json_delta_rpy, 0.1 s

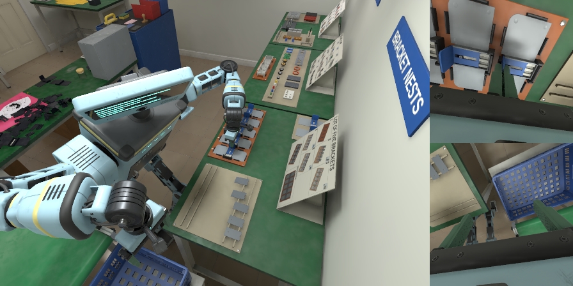R 455 -316 311, 1 0 -100, 1 -100 0, 110. L 350 321 44, -2 0 -100, 18 -98 -1, 1. Base. Camera 729 -397 923, -39 56 -73, 84 54 -3

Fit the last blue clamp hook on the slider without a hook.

{"left": {"grip": 0.00}}
